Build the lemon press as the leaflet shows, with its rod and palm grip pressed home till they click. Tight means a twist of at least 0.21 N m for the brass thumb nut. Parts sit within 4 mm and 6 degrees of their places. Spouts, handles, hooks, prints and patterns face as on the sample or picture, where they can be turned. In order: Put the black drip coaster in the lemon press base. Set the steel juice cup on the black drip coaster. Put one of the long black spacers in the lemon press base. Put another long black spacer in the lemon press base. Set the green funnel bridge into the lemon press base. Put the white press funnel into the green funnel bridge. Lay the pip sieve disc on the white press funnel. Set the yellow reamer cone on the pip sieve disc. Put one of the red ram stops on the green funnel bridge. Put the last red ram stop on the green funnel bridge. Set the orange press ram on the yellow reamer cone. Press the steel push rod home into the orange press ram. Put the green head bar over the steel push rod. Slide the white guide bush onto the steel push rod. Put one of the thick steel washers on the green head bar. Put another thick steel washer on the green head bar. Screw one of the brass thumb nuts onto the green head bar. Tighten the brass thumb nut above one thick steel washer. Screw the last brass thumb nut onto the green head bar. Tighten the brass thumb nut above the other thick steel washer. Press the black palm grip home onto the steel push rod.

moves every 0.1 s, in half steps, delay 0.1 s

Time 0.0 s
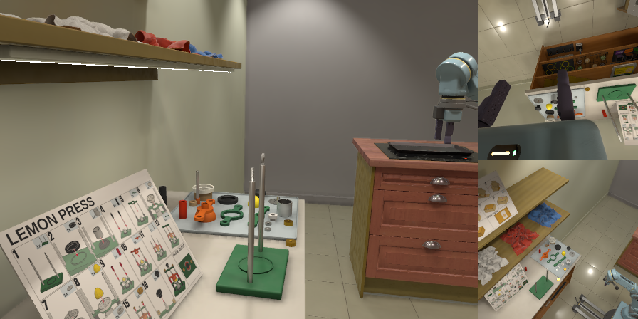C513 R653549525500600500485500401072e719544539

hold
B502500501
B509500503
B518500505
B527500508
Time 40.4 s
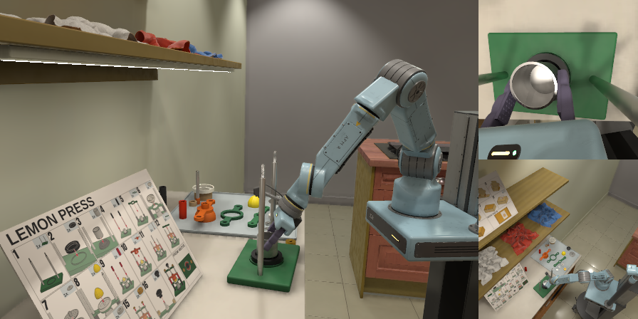C513 R521610488443582503503499600054e604506493

R500510500
R502510501
R502510501
R500510500
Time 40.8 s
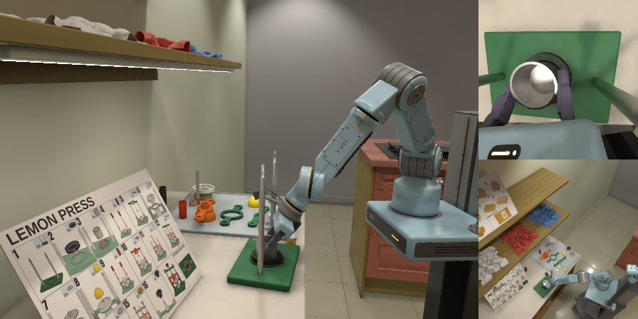C513 R521612488443582503503499600054e603508492

R499514502
R500500500500500500500
hold
R498498499502500501500
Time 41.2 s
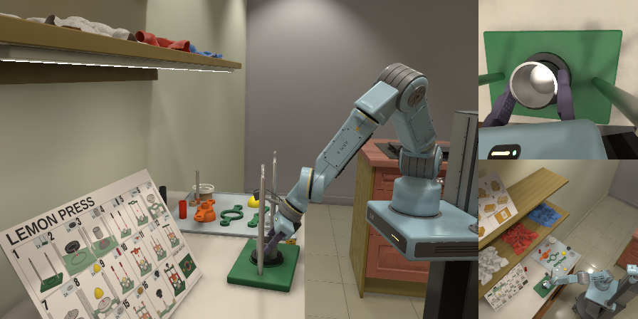C513 R521613488442582502503500600054e603508492

hold
hold
hold
R500500500500500500510
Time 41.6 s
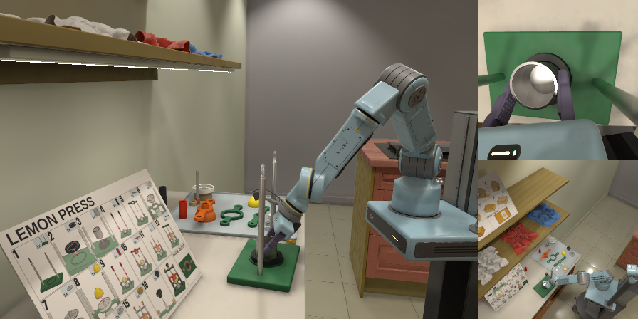C513 R521612488442582503503499600054e603509491

R500500500500500500509
hold
hold
R502498501
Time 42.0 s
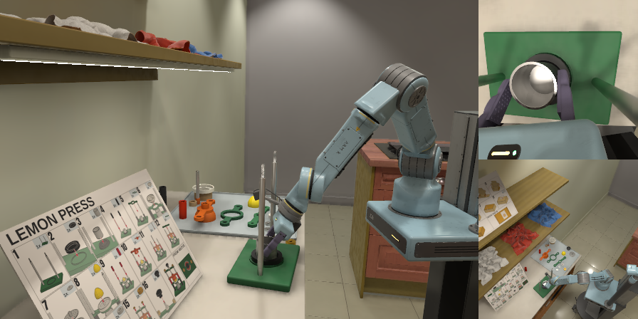C513 R521612488442582503503499600063e603509491

R506490502
R512478502
R519462500
R523446495
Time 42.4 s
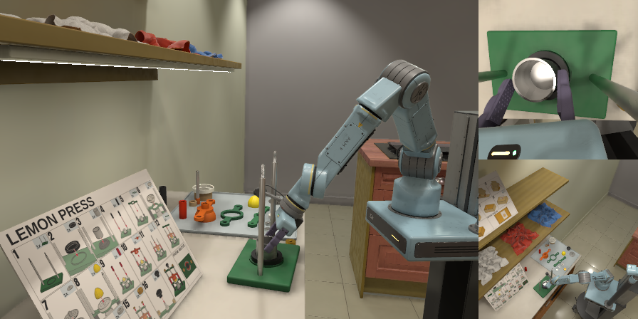C513 R522609488442581503503499600063e605506492

R515426492500498506500
R502410494501498517500
R494398494501498521500
R490392491499498523500
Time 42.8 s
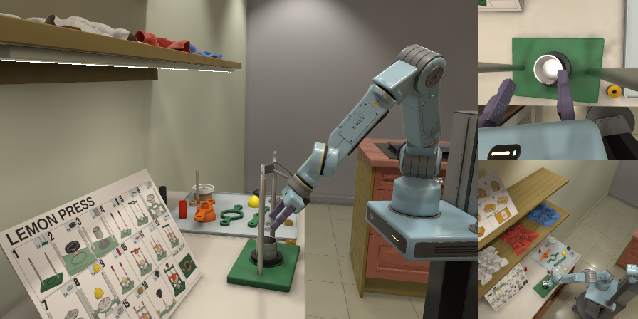C513 R525592487436576502502499600063e615497496

R487386494499498523500
R487388494501498523500e553472513
R479390499501500523500e538472519
R470394507500500519500e519472532
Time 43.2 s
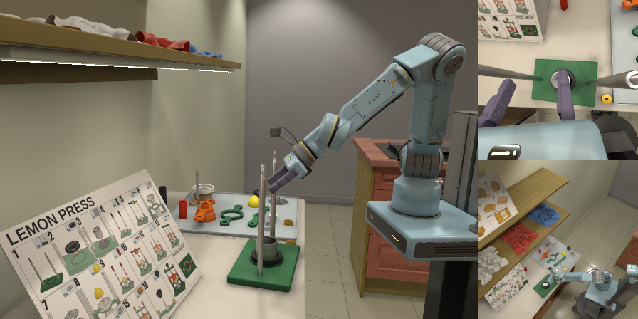C513 R522567486423564501501500600063e627490499

R455406521500500513500e490472549
R440416535499500508500
R429440550501502504500
R422468565501502503500
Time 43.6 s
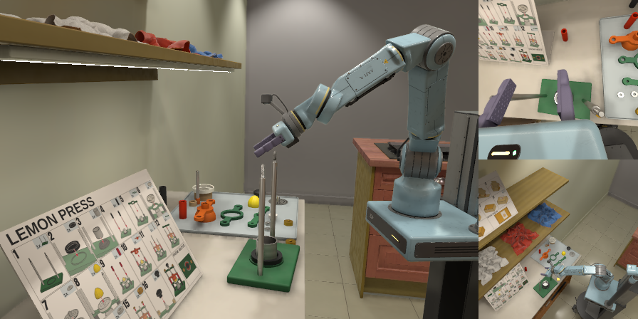C513 R511547491418557501501500600063e626483509

R424500572499502502500
R431522576499502504500
R437538576499504502500
R439546577499504502500
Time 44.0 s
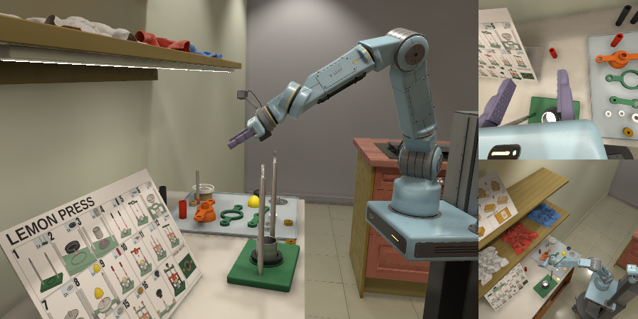C513 R495548508417556503503500600063e613484517

R438550579501502503500
R441552577501502503500
R441552577499504502500
R442550576499504502500
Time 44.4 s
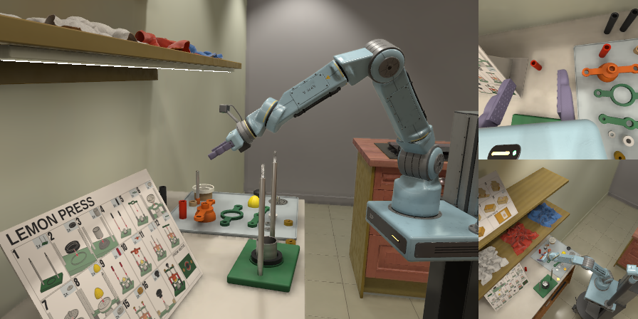C513 R482559525417555505506500600063e598492518

R443550576499502502500
R442550576501502504500
R442548576501504504500
R442550576
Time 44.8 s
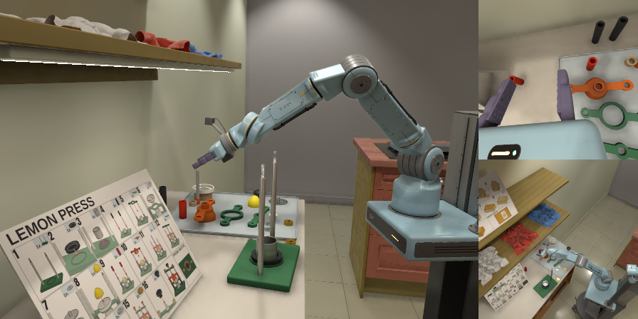C513 R469571542416553507508500600063e584502522

R443550578499504502500
R442552580
R440550573499502502500
R441548577501504503500
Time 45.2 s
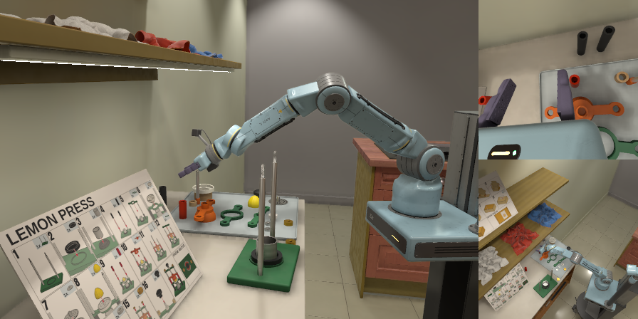C513 R456582559415552509511500599063e570515532

R443548576501504503500
R445548572
R449542565499502502500e465560587
R457536555499502504500e475554582
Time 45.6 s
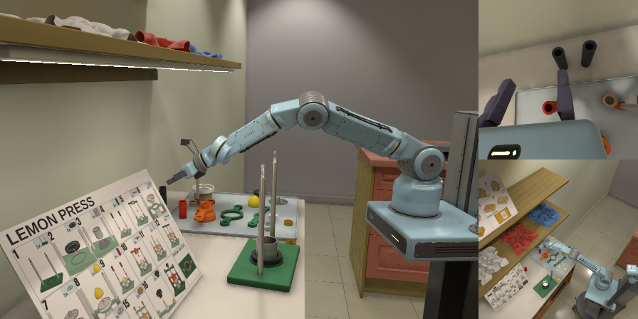C513 R443593576415551512513500599063e559529548

R466526539
R474520534
R484510524502502501500
R493502508
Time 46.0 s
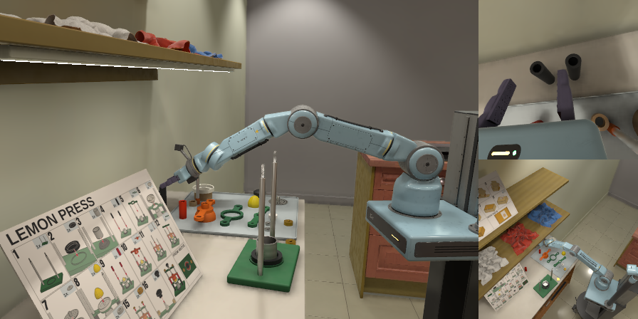C513 R437599585415550513515500599063e554539566

hold
R500500500
R500502500498500499476
R498508493
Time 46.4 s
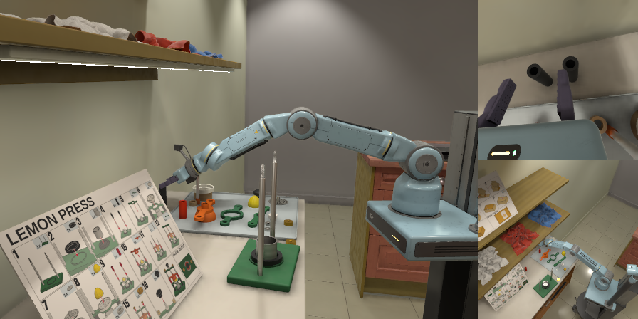C513 R436599585415550513515499599063e554541568

R496518488
R494526479
R494530479499500502500
R491526482
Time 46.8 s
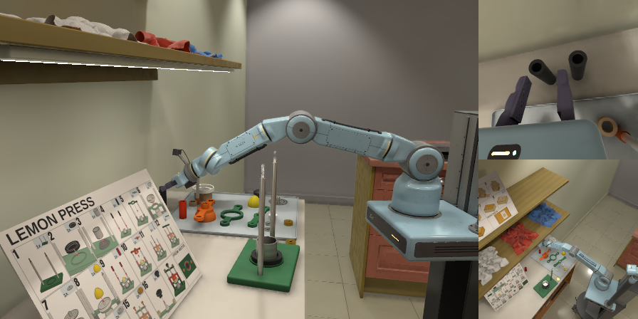C513 R435603582415551513515500599039e553544566

R487526483
R484524491
R483518494
R480508496
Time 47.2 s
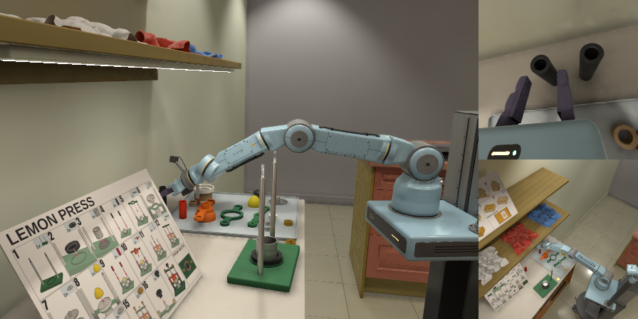C513 R432609579414550513515501599039e551551564

R480504504
R483506501
R486506498
R490502497
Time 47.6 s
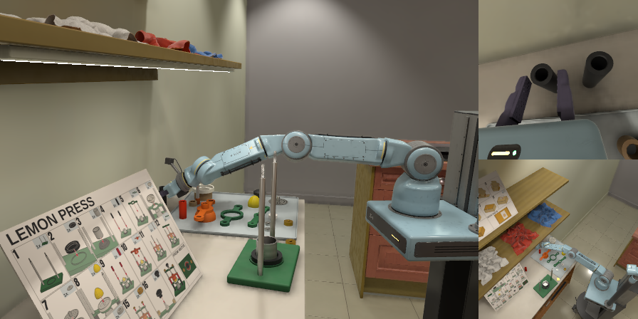C513 R428610579414550513515501599039e551562571

hold
hold
R501500498
hold
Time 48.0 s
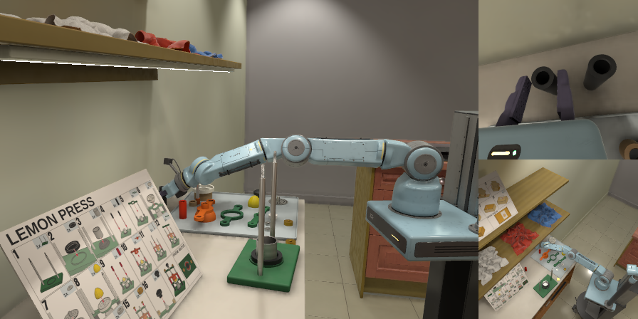C513 R428610579414550513515501599039e551566571

R500500500500500500481
hold
hold
hold
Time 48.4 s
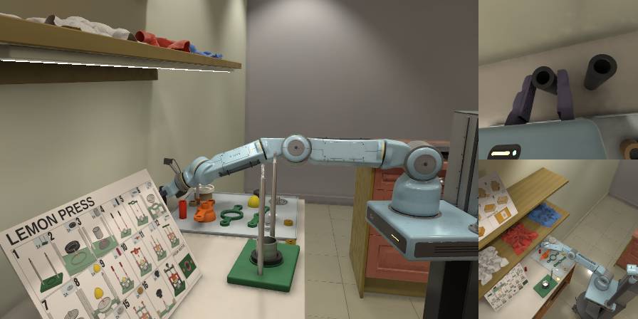C513 R428610579414550513515501599026e551565571

hold
hold
R500500500500500500493
R500500500500500500504
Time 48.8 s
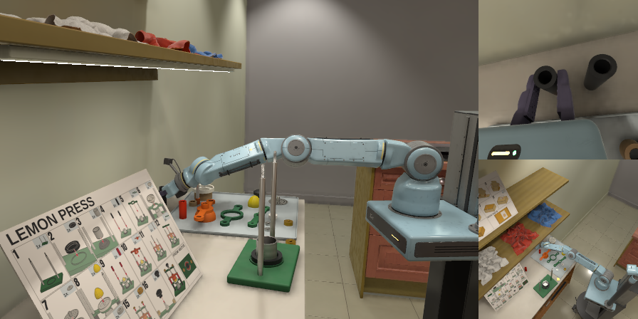C513 R428610579414550513515501599025e551565571

hold
R501488498
R501470496
R506446487
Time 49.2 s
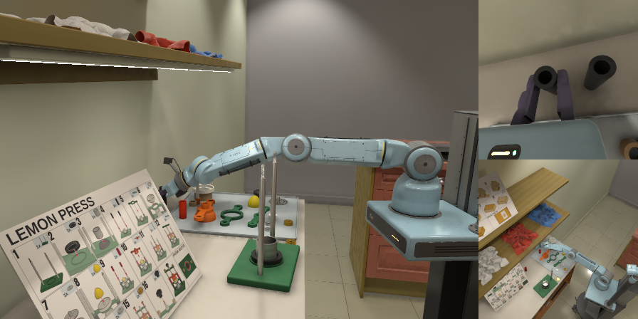C513 R428609578414550513515501599025e551565571

R516436478501498498500
R524442466501496498500
R533458458500494500500e518406470
R536468453500494500500e520414458
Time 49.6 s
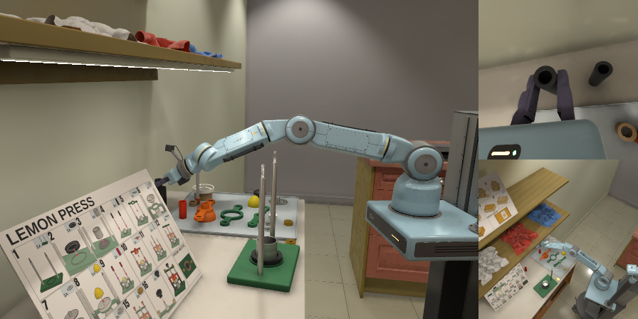C513 R431597574414550512514500599025e553548570

R535470457e519428460
R533472463500498500500e518440477
R531476464500496500500e520450498
R529476463498496499500e519456506
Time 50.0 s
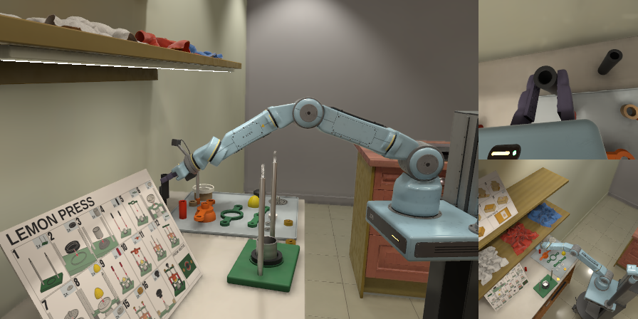C513 R439590563414550509510500600025e557532562

R533470456498496499500
R547458440500492500500
R558450426500492500500
R562446421500492500500
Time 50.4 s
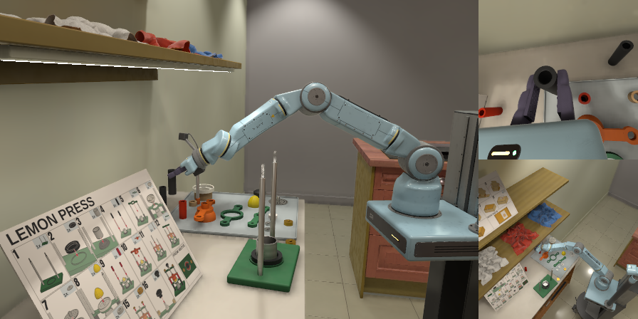C513 R448582552413550504505500600025e562521564

R560448421501492498500
R559448423501492498500
R559448423500492500500
R558448424500492500500
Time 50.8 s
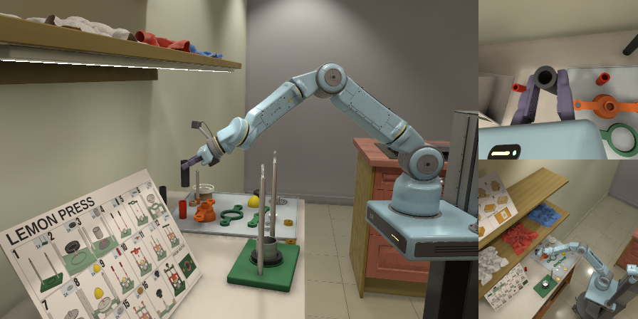C513 R461570534413550499499500600025e571506559

R559448423500490500500
R562446421500490500500
R558448424500492500500
R559448423500492500500
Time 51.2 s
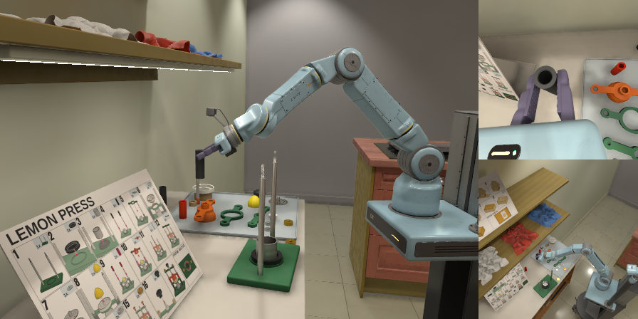C513 R474558517414550493492500600025e582495552

R559448423500492500500
R561448423500492500500
R561448423501492498500
R560448421501492498500
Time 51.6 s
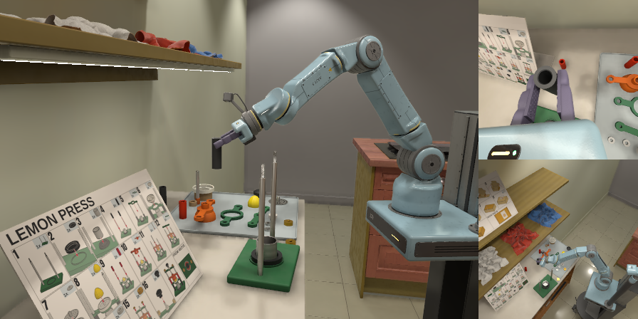C513 R488547500414550488486500599025e593486545

R559446423500492500500
R558448424498490499500
R559448423498490499500
R559450423500492500500
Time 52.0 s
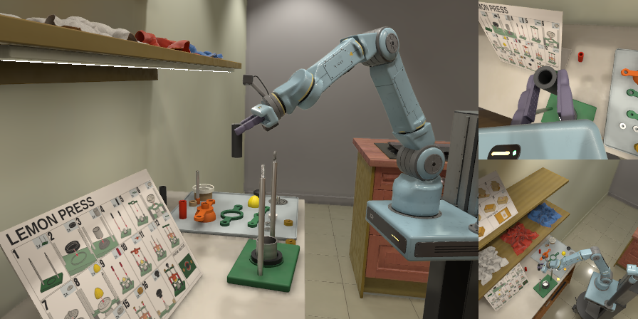C513 R501535483416550481479500598025e603481541

R562456421500492500500
R565466416500490500500e520496483
R560484421500492500500e511502480
R545514433500492500500
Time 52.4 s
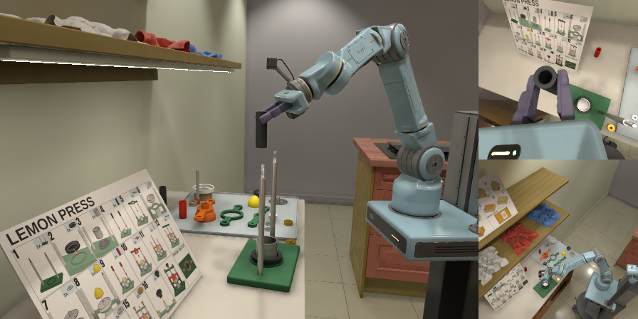C513 R515526465417550476472500596025e609479537

R525534449
R499532479500496500500
R484522497
hold
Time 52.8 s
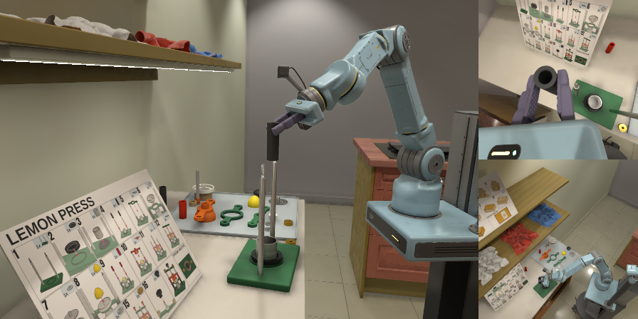C513 R518532456418550473469500595025e608481532

hold
hold
hold
R497500501
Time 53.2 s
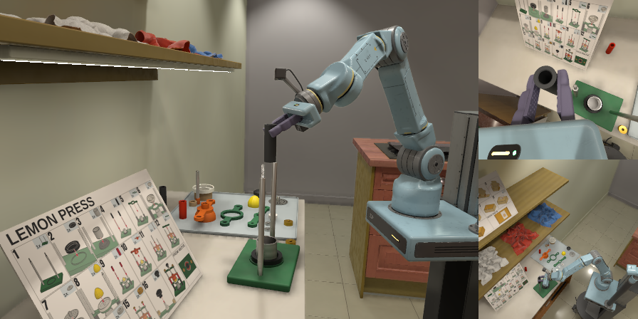C513 R518533457418550473468500595025e606481532

R498502506
R497502510
R496502511499500502500
R494502511
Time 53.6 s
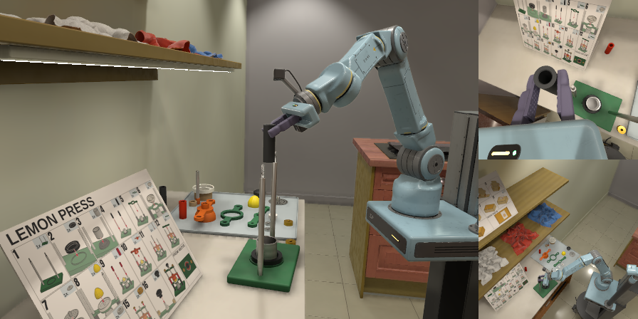C513 R517533458418550473468500595025e607481533

R494502511
R496502511
R497500510
R497500510
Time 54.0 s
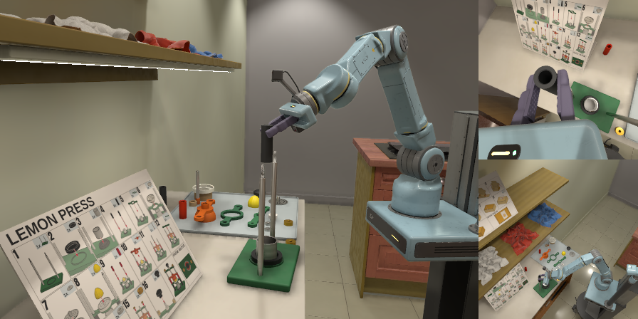C513 R516534460418550473468500595025e607481534

R494502511
R494504511
R497504510
R497502510501500503500
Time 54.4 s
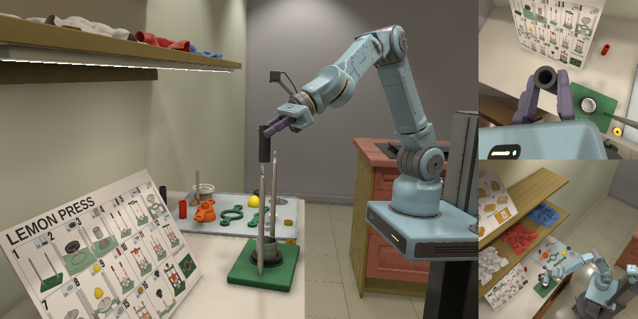C513 R515534463418550473468500595025e607480535

R498504508
R499508504
R499512502
R500512500
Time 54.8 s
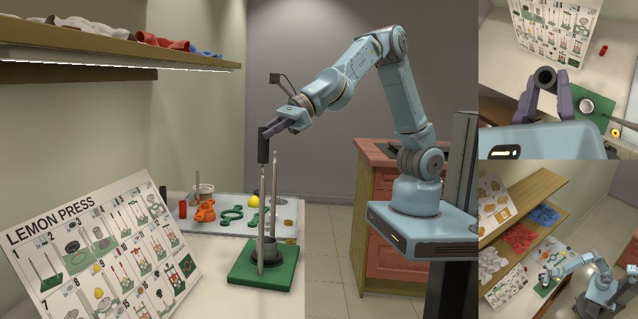C513 R515535464417549473468499595025e607480535

R500512500
R500510500
R500510500
R500510500
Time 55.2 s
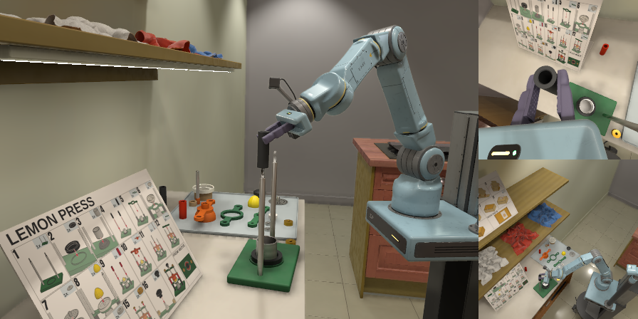C513 R514538464417549473468499595025e606481535

R500512500
R500512500
R500512500
R500510500
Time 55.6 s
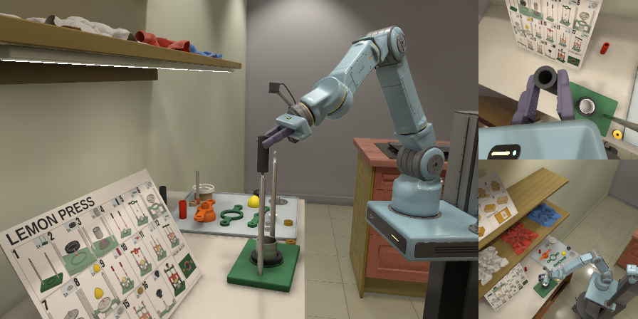C513 R514541464417549473468499595025e606481534

R500510500
R500512500
R500512500
R500512500
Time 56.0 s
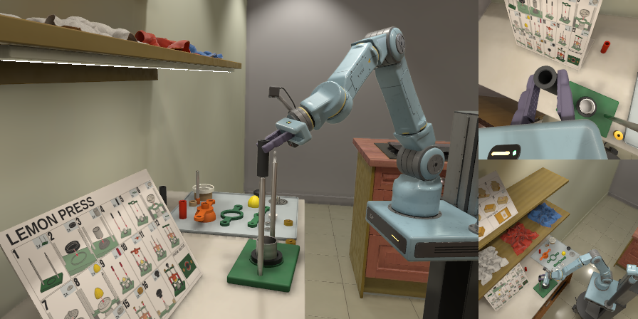C513 R514543464417549473468499595025e605482533

R500512500
R500510500
hold
hold
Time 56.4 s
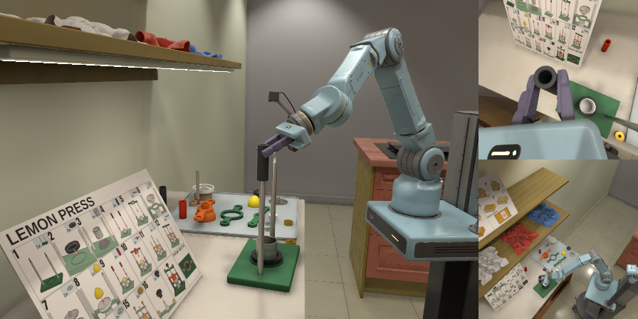C513 R514545464417549473468499595025e604482533

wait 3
R498498499
hold
hold
R498502499
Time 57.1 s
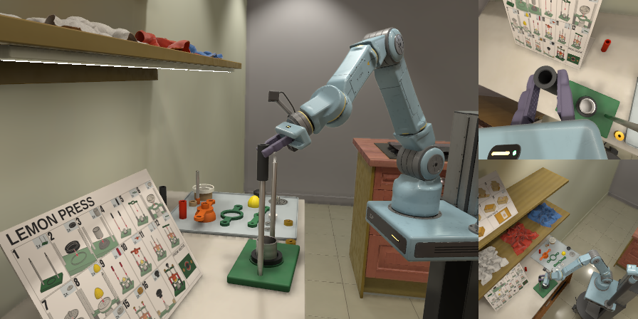C513 R514545464417549473468499595025e604482533

R498516499
R498534499
R498552499
R500564500
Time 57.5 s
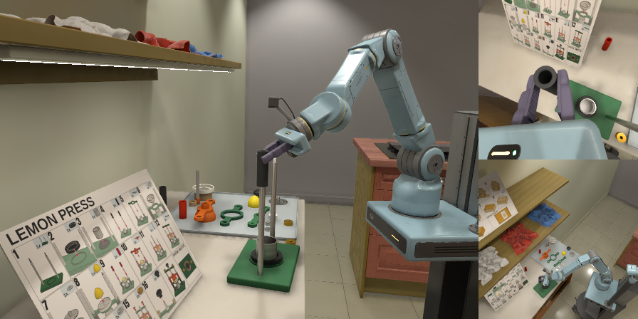C513 R514550464417549473468499595025e602484532

R500572500
R498572499
R498574499
R498574499
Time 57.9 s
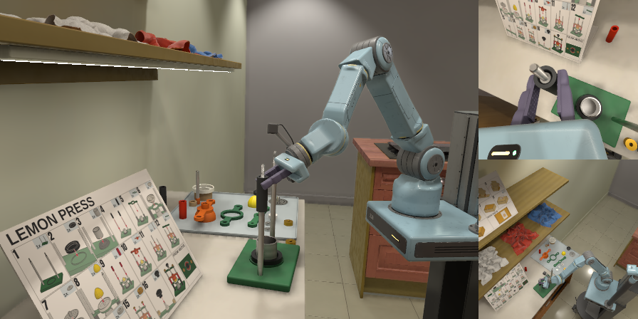C513 R514566464417549473468499595025e595489530

R498576499e454540491
R498576499
R497574501
R497574501500502500500
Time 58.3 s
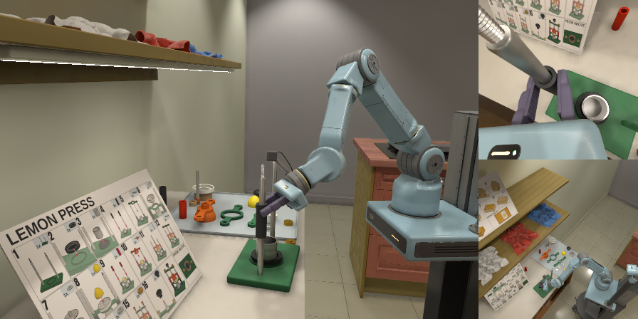C513 R514582464417549472468499595025e586497527

R497572501
R498572499
R498562499
R497552501
